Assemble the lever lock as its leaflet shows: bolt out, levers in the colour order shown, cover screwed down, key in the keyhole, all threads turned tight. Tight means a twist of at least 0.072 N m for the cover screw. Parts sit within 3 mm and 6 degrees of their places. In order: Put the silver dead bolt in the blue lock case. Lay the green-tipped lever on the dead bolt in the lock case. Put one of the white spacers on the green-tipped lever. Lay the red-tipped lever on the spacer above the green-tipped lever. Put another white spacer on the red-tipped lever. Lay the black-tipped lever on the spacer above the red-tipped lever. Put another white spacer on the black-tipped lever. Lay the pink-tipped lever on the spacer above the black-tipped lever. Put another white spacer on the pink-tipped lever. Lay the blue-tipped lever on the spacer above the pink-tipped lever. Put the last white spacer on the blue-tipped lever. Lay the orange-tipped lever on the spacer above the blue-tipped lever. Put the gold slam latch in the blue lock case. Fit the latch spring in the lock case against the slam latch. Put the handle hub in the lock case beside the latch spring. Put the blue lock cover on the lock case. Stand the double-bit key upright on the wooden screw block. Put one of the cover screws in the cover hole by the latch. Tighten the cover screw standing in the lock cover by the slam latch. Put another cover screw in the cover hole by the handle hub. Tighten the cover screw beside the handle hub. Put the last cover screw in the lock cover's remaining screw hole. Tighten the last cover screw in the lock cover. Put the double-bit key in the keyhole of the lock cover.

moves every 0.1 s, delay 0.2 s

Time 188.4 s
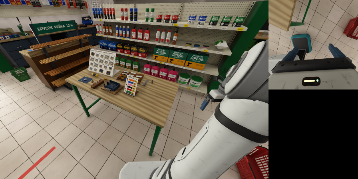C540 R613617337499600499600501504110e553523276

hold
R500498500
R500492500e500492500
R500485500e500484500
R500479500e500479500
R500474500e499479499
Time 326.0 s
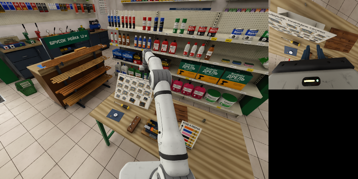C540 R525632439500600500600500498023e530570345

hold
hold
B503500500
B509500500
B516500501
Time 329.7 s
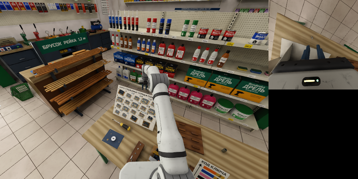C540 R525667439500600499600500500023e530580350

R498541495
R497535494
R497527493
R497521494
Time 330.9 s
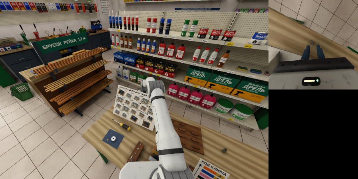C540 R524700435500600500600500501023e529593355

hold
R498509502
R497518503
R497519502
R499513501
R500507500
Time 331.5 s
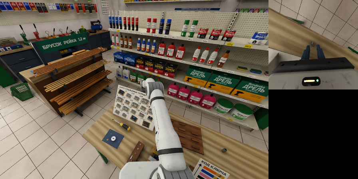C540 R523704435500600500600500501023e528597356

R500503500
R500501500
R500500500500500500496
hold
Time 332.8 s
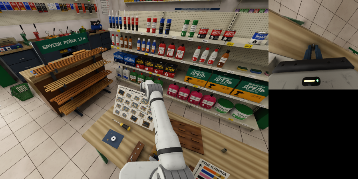C540 R523708436500600500600500501012e528600357

R500500500500500500497
hold
hold
hold
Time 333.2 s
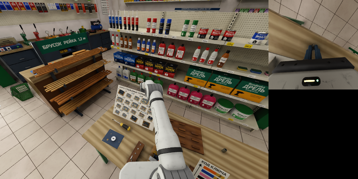C540 R523708436500600500600500501009e528600357

hold
R500487500
R501473501
R503458504
R504449507
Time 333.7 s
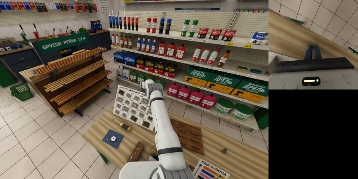C540 R523705436500600500600500501009e528599356

R504440508
R503436505
R501435502
R500435500
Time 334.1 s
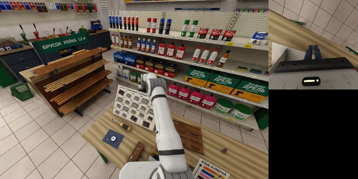C540 R525682439500600500600500501009e529588353

R500435500
R500436500
R500440500
R500446500
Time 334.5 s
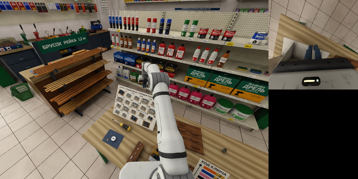C540 R525654439500600500600500501009e530576349

R500460499
R500473499
R500487500
R500496500
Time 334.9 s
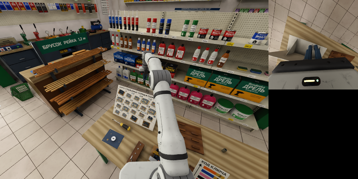C540 R525633439500600500600500501009e530571346

hold
hold
hold
B495500500
B485500499
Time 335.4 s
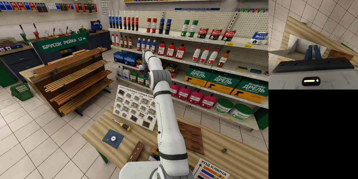C540 R525631439500600500600500501009e530571346

B474500499
B465500498
B457500498
B449500497
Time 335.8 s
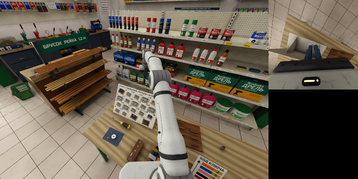C540 R525632439500600499600500501009e530571346

B444500496
B441500496
B441500495
B442500495
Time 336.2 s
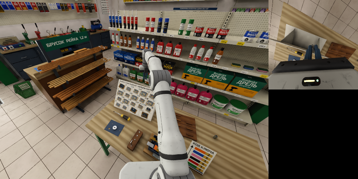C540 R525631439500600500600500501009e530571346

B446500495
B452500496
B459500496
B468499496
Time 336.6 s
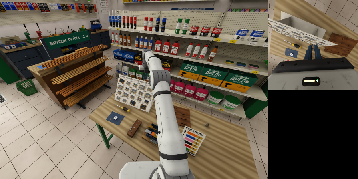C540 R525631439500600500600500501009e530571346

B479499497
B490499497
hold
hold
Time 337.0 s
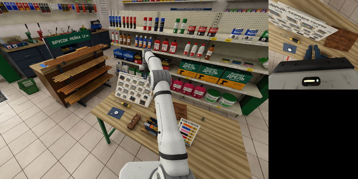C540 R525631439500600500600500501009e530571347

hold
hold
hold
hold
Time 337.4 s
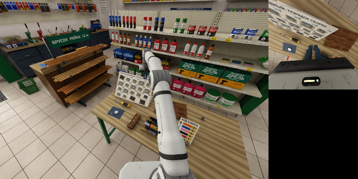C540 R525631439500600500600500501009e530571346

hold
hold
R503506491500508500500 B500500500
R506514479500517500500
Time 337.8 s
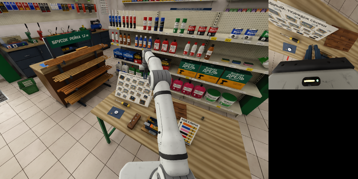C540 R525631439500600500600500501009e530571346

R510521466500526500500
R513527457500534500500
R515534450500540500500
R516536446500543500500
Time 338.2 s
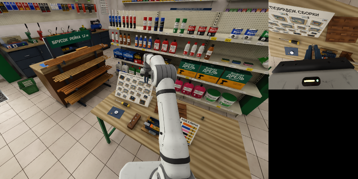C540 R528639429500600500596500472009e531561340

R517537444500546500500
R517538444499548500500
R517538444499549500500
R517537445500550500500
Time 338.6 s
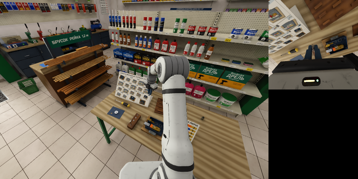C540 R535654406501600500559500419009e535548328

R516537445500551500500
R516537446500551500500
R515534450500543500500
R514530456499533500500
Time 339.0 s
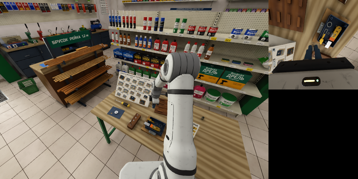C540 R542671382501600499487499401009e538542321

R510526468499518500500
R506523481500506500500
R502520492
R500517498
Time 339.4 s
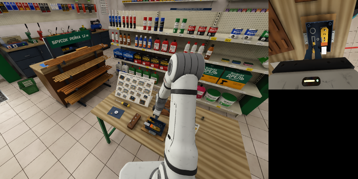C540 R547683366500600499449499414009e542542322

R500513500
R500509500
R500506500
R500504500
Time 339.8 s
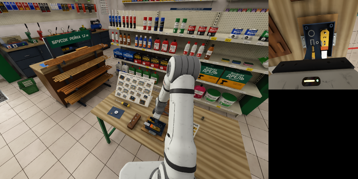C540 R548690364500600499449499414009e543546326

R500502500
hold
hold
hold
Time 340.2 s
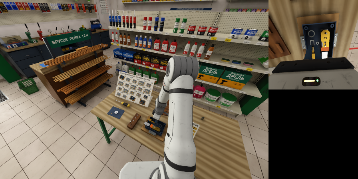C540 R547692364500600499449499414009e543548328

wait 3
R501501502
R501501503
R501502502
R500503501
R500509500
